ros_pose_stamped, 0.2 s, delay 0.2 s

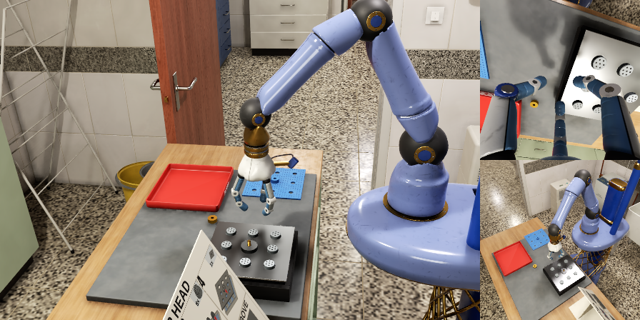R 457 82 124, 1 -1 -100, 28 96 -1, 49, tips 0 -33 147, 28 16 147, -28 17 147. Base. Camera 287 1148 841, 17 -86 -48, -98 -17 -5
pose: {position: {x: 0.4568, y: 0.0818, z: 0.1236}, orientation: {x: 0.141, y: 0.990, z: -0.004, w: 0.004}}
gripper: {position: 0.0493}
thumb: {thumb_x: 0.0000, thumb_y: -0.0328, thumb_z: 0.1470}
index: {index_x: 0.0279, index_y: 0.0160, index_z: 0.1470}
middle: {middle_x: -0.0284, middle_y: 0.0167, middle_z: 0.1472}
base: {forward: 0.0000, left: 0.0000, turn_left: 0.000}

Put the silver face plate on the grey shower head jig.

pose: {position: {x: 0.4610, y: 0.1817, z: 0.1287}, orientation: {x: 0.140, y: 0.990, z: 0.000, w: 0.004}}
gripper: {position: 0.0497}
thumb: {thumb_x: 0.0000, thumb_y: -0.0329, thumb_z: 0.1470}
index: {index_x: 0.0289, index_y: 0.0166, index_z: 0.1469}
middle: {middle_x: -0.0288, middle_y: 0.0166, middle_z: 0.1471}
base: {forward: -0.0001, left: 0.0000, turn_left: 0.000}
